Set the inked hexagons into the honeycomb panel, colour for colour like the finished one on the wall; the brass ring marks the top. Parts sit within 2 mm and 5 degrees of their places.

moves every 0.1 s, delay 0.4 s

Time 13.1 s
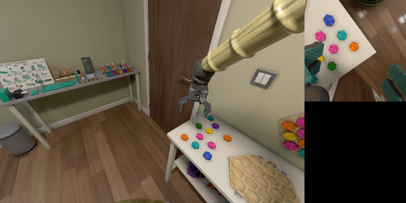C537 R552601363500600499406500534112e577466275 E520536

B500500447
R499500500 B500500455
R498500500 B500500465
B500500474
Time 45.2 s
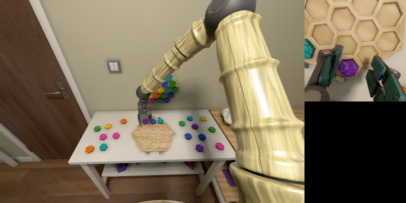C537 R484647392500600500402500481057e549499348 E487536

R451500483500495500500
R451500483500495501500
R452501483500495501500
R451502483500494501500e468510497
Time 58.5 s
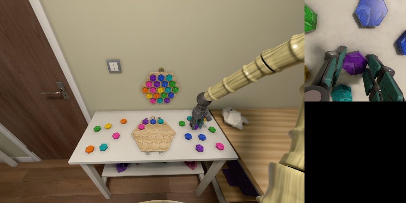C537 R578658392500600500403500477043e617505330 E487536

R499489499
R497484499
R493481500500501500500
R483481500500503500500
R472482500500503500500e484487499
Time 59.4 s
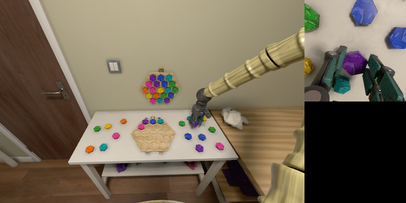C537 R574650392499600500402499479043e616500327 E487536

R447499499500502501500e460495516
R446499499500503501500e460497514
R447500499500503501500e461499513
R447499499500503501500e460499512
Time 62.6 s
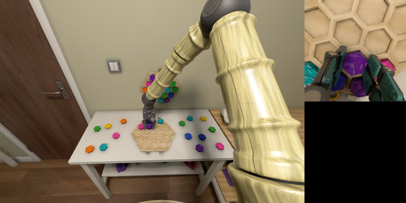C537 R495656390500600500400500497043e548499348 E487536

R499490500500500500493
R501485499
R506482498500500500505e516490493
R515484496e522490492
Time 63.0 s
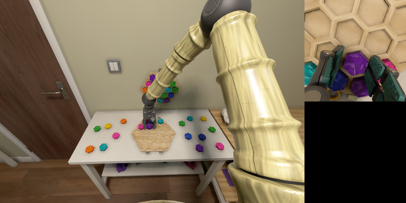C537 R495656390500600500400500497053e548499348 E487536

R525488495e524490490
R537494491
R545498489
R550500488
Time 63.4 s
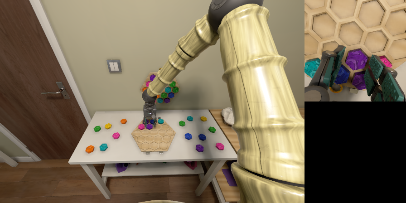C536 R497649389500600500400500496056e552496345 E487536

R550500488e535493488
R549500488500501500500e536494488
R549500488e535495486
R550500488e533496485
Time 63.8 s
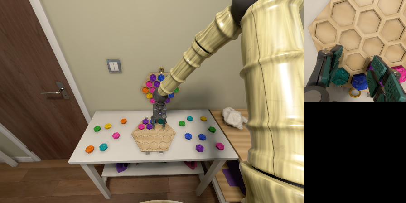C536 R513647385500600500400500496057e564491341 E487536

R550500488e534496484
R549499488e534497483
R549500488499501499500e534498482
R549501488e533499482
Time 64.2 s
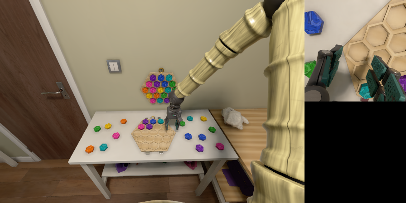C537 R535647380499600500400499497057e579488335 E487536

R549502489e532500481
R548502489e531501482
R544503489e528502483
R537505491e522503487
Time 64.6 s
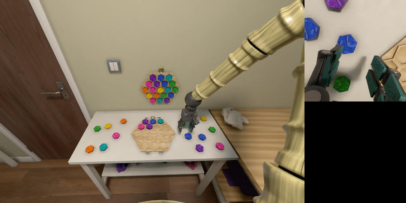C537 R556647375499600500400499498057e595487327 E487536

R528506493e514504492
R518505496e507502497
R510505498500501499500e503502500
R504503499e499501502
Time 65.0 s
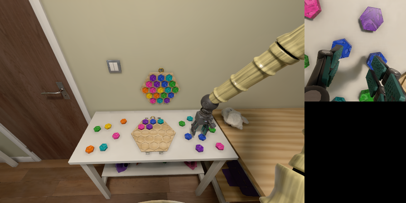C536 R576649371499600500400499498057e610488319 E487536

R501501499500500499500e498500501
hold
hold
R499504500
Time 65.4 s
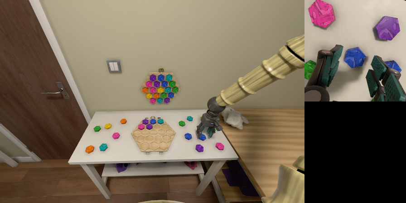C537 R583651369499600500400499499057e616490316 E487536

R498509501500501500500
R498511501
R498511500
R499509499
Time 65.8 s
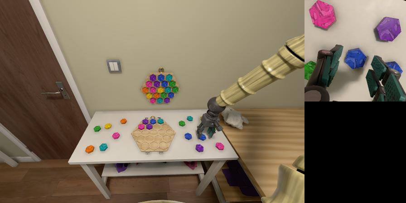C536 R583651369500600500400500498057e615490317 E487536

R499507500
R500504500
R500502500
hold
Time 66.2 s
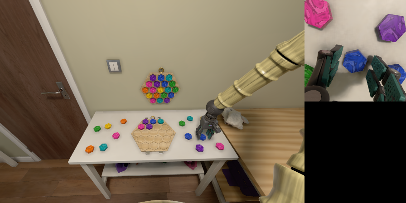C537 R583656369500600500400500499057e612492321 E487536

R499500500500500500480
R499499500
hold
hold
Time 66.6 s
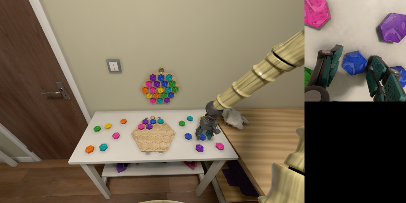C537 R583658369500600500400500499057e611493323 E487536

hold
R500500500500500500492
hold
hold
R499494500
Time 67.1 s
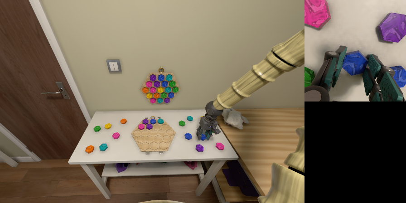C537 R583658369500600500400500499043e611493323 E487536

R499489500
R498484500e505492488
R494482500e504492488
R485481504e497491491
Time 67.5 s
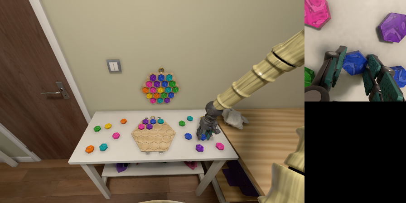C537 R583658369500600500400500499043e611493323 E487536

R475482507e490492498
R464484510e482493506
R456487512500499500500e475495512
R453493513e471498517
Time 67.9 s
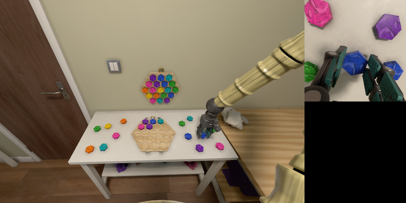C537 R582652369500600500400500499043e613490319 E487536

R452498514e470501519
R453500514e469503520
R453500514e469503519
R452499514501499501500e470503518
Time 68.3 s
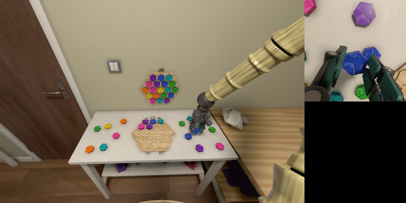C536 R568645373500600500400500499043e605486321 E487536

R452499514e469505517
R453500514e469506516
R453501514e469507516
R455503513e470508516
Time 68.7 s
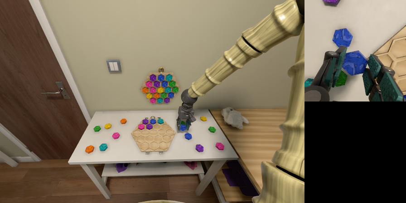C537 R547645379501600499400501498043e590487329 E487536

R458504511
R465505510500499501500
R473505508
R483506505
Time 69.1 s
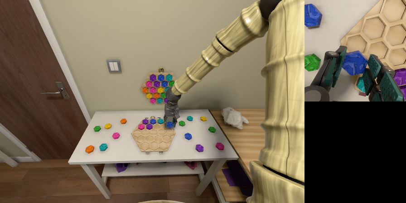C537 R527645385500600500400500498043e576489336 E487536

R490505503
R495503501
hold
hold
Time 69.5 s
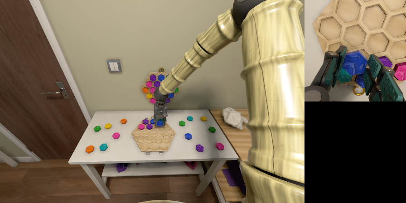C537 R511647389500600500400500497043e565493342 E487536

hold
hold
R500504500
R501509499
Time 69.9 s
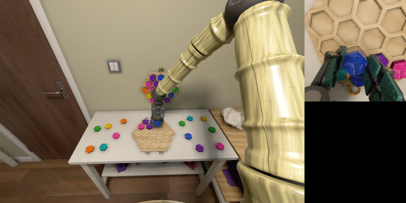C537 R508649390500600500400500497043e562494344 E487536

R501512499500499499500
R501512499
R500510500
R500508500e499505504
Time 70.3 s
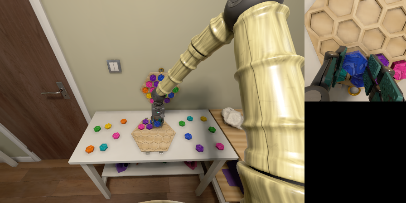C536 R509650390500600500400500497043e562495344 E487536

R500505500
R500504500
hold
hold
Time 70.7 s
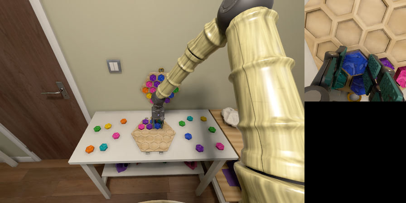C537 R509655390501600500400501496043e559497346 E487536

hold
R500501500500500500510
R500500500
hold
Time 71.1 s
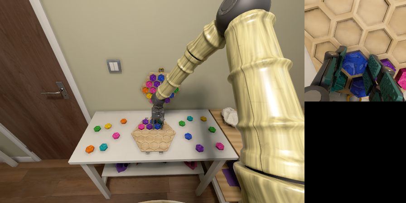C537 R509656390500600500400500496043e559498347 E487536

R499498500
R499494499
R499489500501500500493
R501484500
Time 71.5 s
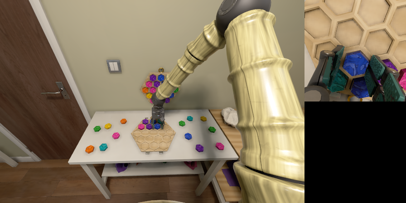C537 R509656390500600500400500496053e559498347 E487536

R505482501500500500504
R515484502
R527489505500501500500e529496493
R538494508
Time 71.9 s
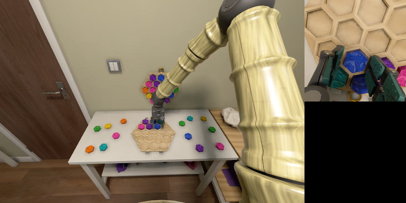C537 R509653390500600501400500496048e560497346 E487536

R547498509499501500500
R551500509
R550501509500501500500e539505493
R548503509e536507493
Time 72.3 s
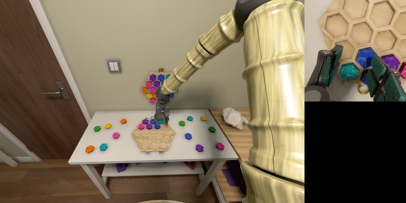C537 R517647392500600501400500497057e568493342 E487536

R546505509500501499500e532508494
R538505507e525507496
R529505506
R518505504
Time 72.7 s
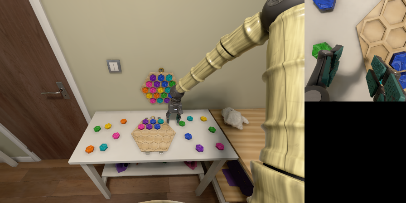C537 R539647396499600500400499498057e585495339 E487536

R510505502501501500500
R504503500
R501500499500500499500
hold
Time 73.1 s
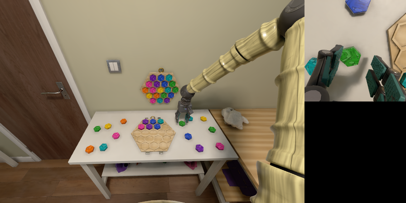C537 R554650399500600500400500499057e597498337 E487536

R499500500
hold
R500500500
R500502500
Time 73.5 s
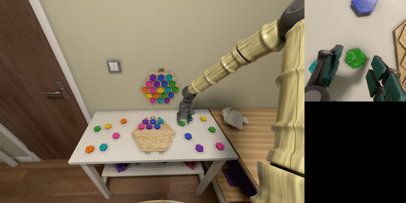C537 R556651399500600500400500499057e598499337 E487536

R499507500
R498511500500499500500
R498513500
R499511500500499501500
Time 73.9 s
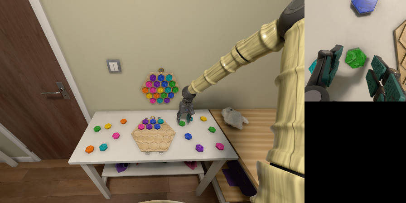C537 R556651400500600500400500499057e598499338 E487536

R500508500
R500505500500500500500
R500503500
R499501500
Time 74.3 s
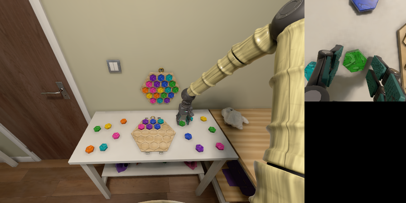C537 R555656399500600500400500498057e596501340 E487536

hold
R500499500500500500480
hold
hold
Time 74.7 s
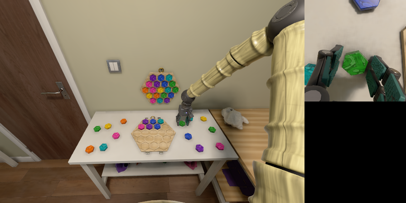C537 R556658400500600500400500498057e596503342 E487536

hold
hold
R499500500500500500492
hold
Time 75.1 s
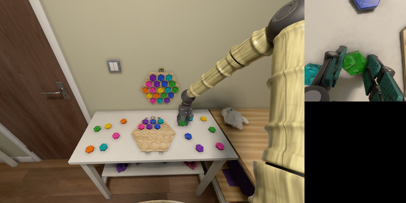C537 R556658400500600500400500498043e596503342 E487536

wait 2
R500495499e505499496
R500489499e506496493
R498484499e504492492
R494481498e501490492
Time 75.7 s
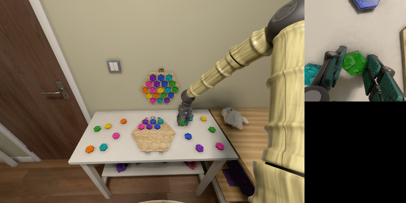C537 R555658400500600500400500498043e596503342 E487536

R485481496e495488493
R476483493e487488495
R465487491500499500500e478488499
R457491489e471489503
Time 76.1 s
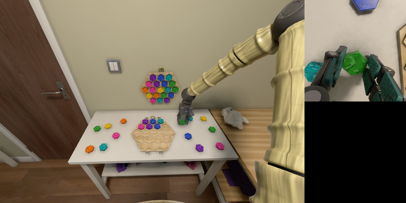C537 R555654400500600500400500498043e597501339 E487536

R455497488e467492506
R458501488e468496507
R466503491e474499506
R474504493e480500505
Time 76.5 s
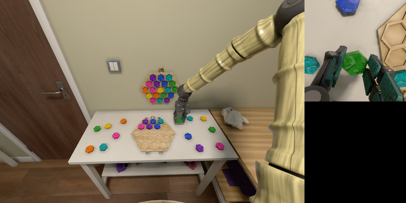C537 R546647397500600500400500497043e592496337 E487536

R482504495
R489504497
hold
R499500500
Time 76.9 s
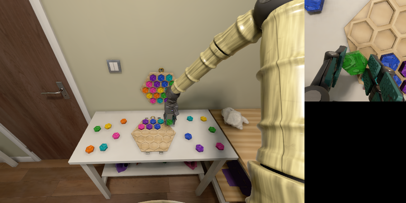C537 R528647392501600500400501497043e578493340 E487536

hold
hold
R500504500500499500500
R500509499
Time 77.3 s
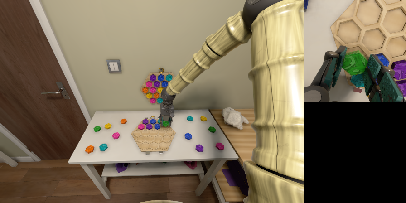C537 R523649391500600500400500497043e573494341 E487536

R500512499
R499512499
R499510500
R500508500
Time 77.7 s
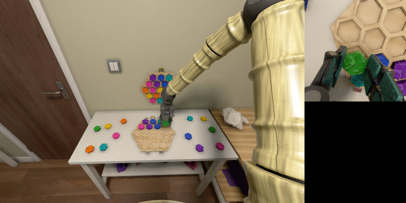C536 R523649391500600500400500496043e573494342 E487536

R500506500
R500504500
hold
hold
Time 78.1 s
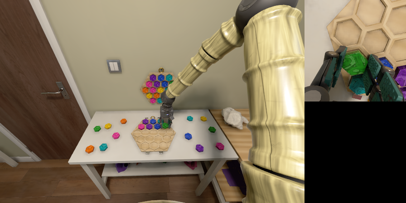C537 R523654391500600500400500496043e571497344 E487536

R500501500500500500510
R500500500
R500500500500500500503
R499498500
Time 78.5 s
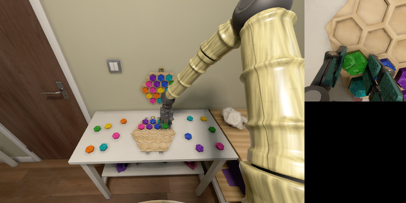C536 R523656391500600500400500496043e570498345 E487536

R499494499
R499489499e506495495
R498485500500501500500e506493493
R494482501500503500511e502491492
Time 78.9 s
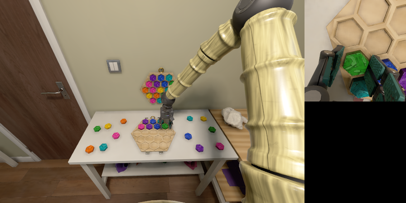C537 R523656391500600500400500496052e570498345 E487536

R484484503500505500500e493492494
R474488504500506500500e482495499
R462494507500507500500e471500504
R454498508500507500500e464504508
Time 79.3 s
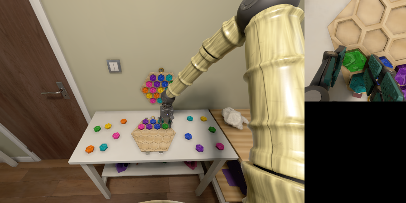C537 R523652391500600500400500497046e571495343 E487536

R450500509500506500500e461507508
R449500509500506500500e462507507
R449500508500506500500e462509507
R449500509501507501500e463509505
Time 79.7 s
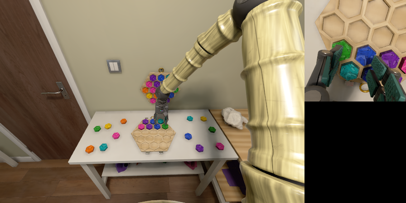C536 R512647393500600500400500506057e564493343 E487536

R450500509501507501500e464510504
R450500508500506501500e464511504
R450500508500506500500e464512503
R450502509501506500500
